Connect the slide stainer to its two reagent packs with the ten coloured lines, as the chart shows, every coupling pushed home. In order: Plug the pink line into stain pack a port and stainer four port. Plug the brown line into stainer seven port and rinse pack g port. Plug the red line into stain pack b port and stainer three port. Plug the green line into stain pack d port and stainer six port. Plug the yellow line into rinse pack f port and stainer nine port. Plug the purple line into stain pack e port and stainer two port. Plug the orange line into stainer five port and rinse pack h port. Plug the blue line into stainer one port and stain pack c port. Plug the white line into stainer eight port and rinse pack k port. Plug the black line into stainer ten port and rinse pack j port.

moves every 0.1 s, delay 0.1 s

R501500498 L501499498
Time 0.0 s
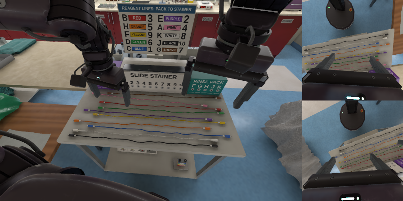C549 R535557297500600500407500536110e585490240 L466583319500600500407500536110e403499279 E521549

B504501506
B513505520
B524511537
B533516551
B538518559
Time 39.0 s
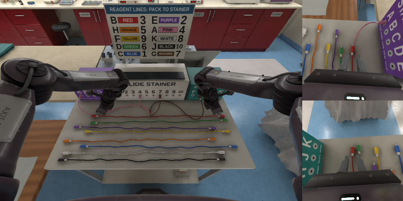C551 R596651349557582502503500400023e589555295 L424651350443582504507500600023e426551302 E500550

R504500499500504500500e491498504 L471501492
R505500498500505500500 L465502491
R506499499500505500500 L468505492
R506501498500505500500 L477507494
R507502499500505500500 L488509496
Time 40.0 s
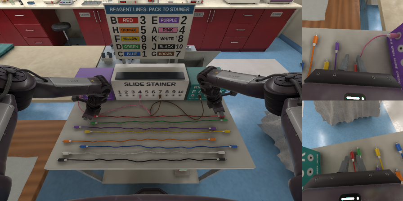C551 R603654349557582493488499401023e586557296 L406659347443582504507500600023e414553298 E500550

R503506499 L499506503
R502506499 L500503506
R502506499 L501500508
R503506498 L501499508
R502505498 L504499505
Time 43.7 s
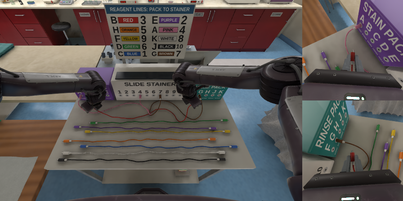C551 R561644359546585527539508408012e579548299 L414646357455582535561500580012e404545292 E500550

R441498504504475504500 L493493507500519500500e476502482
R440500503503476504500 L492495507500519500500e477502480
R440501502503477503500 L490497505500519500500e477503479
R440500502504478503500 L489498504501519500500e478502479
R439501501503479504500 L488499504501519500500e479506477
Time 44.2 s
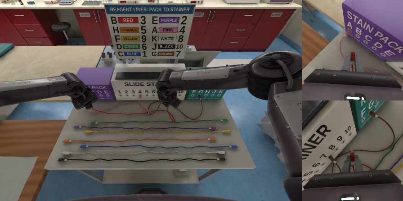C551 R528644362523584549575517436012e571546301 L409644361470582548585500553012e389546281 E500550

R440501500503479504500 L488500503500519500500e482507479
R441501500503479503500 L488502504500519500500e487505481
R440500501504479503500 L490502505500518500500
R440501501504479504500 L491503505500517500500e493507488
R442501501503480504500 L492503506501516500500
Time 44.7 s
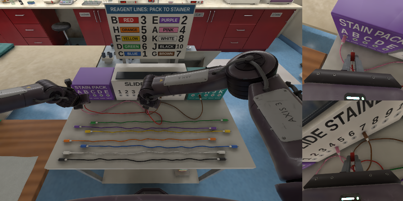C551 R494645363496581558593524472012e559548303 L403645364488582556598500521012e380548269 E500550

R451503505502482503500 L493507509500512500500
R463508510502485502500 L496509512500508500500
R481511515502491502500 L499508513500506500500
R495510517501496502500 L501507511500505500500
R502507512 L502504507
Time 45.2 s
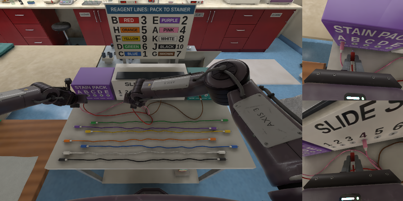C551 R473649369478579557596528498012e548553303 L400650371499582557600499502012e381551269 E500550

R503504506 L501501503500501501500
R502501501500500500500 L501500501500501500500
hold
hold
hold
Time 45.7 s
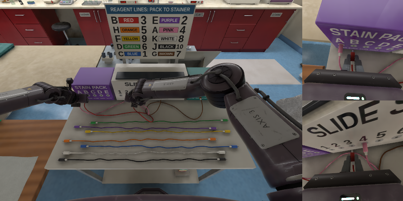C551 R473651372477579557596529499012e547555302 L400651373501582557600499500012e382552272 E500550

hold
hold
R503499499 L502498498
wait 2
L501498499
hold
R501499500 L501498500
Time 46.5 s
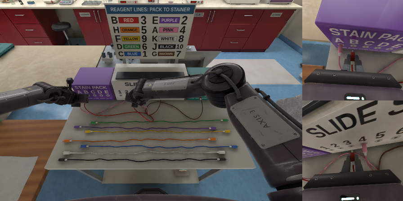C551 R474651372477579557596529499012e547555302 L401651373501582557600499500012e382552272 E500550

R501499505 L501498504
R500499509 L501498509
R500499509 L501499509
R501499508 L501499508
R502499507 L501498508
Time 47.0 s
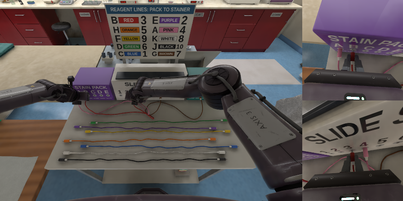C551 R473651376477579557596528499012e545556302 L401651376501582557600499500012e384552274 E500550

R503498510e497508498 L501497511
R503498514e496509498 L502497514
R503498517 L502497517
R503498516 L501497516
L501497512
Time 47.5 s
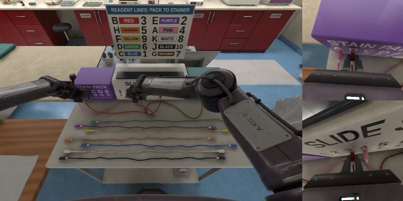C550 R473651381477580555596528499012e543559304 L401651381501584555600499500012e387553281 E500550

R502498506 L501497506
R502498500 L501497501
R502499498 L501497498
R502499496 L501498496
R502499496501500500500
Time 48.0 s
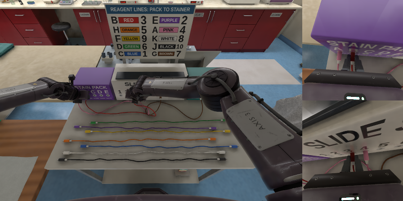C551 R473651378477579557596529500012e545558302 L401651378501583556600499500012e386553276 E500550

hold
hold
hold
R502499498500500500512 L501497499500500500512
R502499499 L501497500
hold
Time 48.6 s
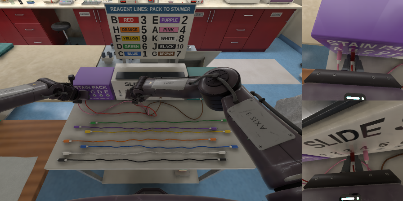C551 R474651378476578558596529500012e546558302 L401651378501582557600499500012e385553275 E500550

hold
L501498499
hold
hold
hold
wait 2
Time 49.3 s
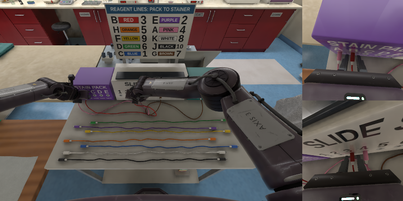C551 R474651378477578557596529500024e545558302 L401651379501582557600499500024e385553276 E500550

R500498498
hold
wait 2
R502494495500501500500 L501495496501499501500
R504488490499503500500 L502490492501496501500
R514483485499507499500 L503485486500492500500
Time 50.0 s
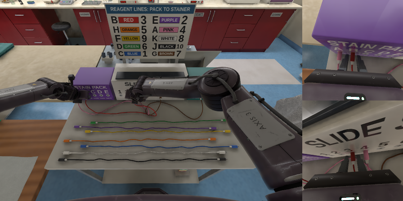C551 R473650377477579557596529499024e546557302 L401650378500582557600500500024e385552275 E500550

R527483481499511498500 L506483481500489500500
R544489482498515497500 L508488480500485500500e499493499
R557497484497519497500 L510494483500481500500e505498506
R563500486497520497500 L513498484500480500500e508502510
R564501486496520497500e525496499 L514500482500480500500
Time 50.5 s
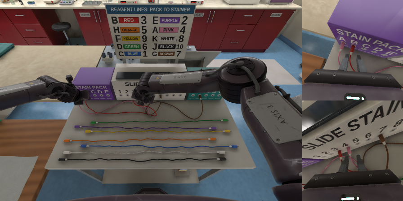C551 R491644369494581558594525476024e558551304 L404644370486582556597499525024e382550273 E500550

R563501485496521497500 L514499482500480501500
R563500484497521496500 L513500481499479501500
R563502483497521496500 L513501481499479500500
R563503484497522496500 L514501482500480500500
R563504484496521496500e519502496 L514503481500480500500
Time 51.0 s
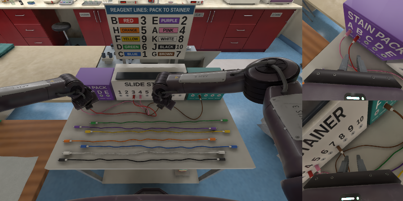C551 R525645361520584551579518441024e572551301 L410645360466582546580500560024e388552280 E500550

R563505483496521496500e519501496 L514504482500479500500
R562505483497520496500e519502494 L513505482500479500500e528509522
R561506483497520497500e516496494 L514506481500480500500e531501523
R561508484497520497500e513495494 L514508481499480500500e535496524
R561508485497520497500 L513507482500479500500e534498521
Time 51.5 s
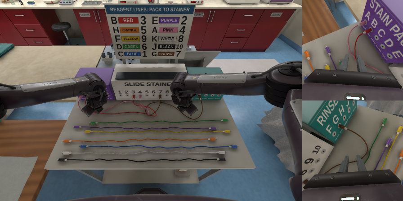C551 R558648352541585533551509414024e584550298 L417648350451582530552499586024e400555290 E500550

R560509484497520496500 L512508483500479500500e533499518
R558509484497519496500 L512509483499480500500e535497517
R552508486497517497500 L511508484500482500500e532497514
R544507487498515498500 L509506486500484501500e527498510
R530503491499511498500 L506504490500489500500e520500507
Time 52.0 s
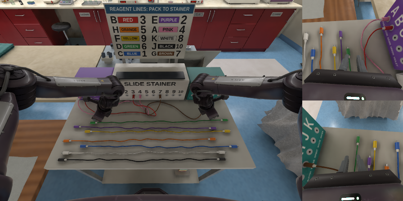C551 R590653344555583511517501401024e593552293 L424653341444582510516500599024e416552299 E500550

R518502494499506499500 L504503494500494500500e511501503
R507500497 L501501496500497500500
R501499498500501499500
hold
L499500499
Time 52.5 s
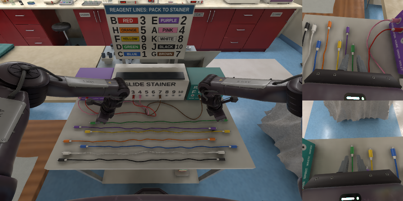C551 R599655341557582503506500400024e595553292 L426654339442582503504500600024e422552301 E500550

hold
hold
R498499499 L499500499
L498500498
hold
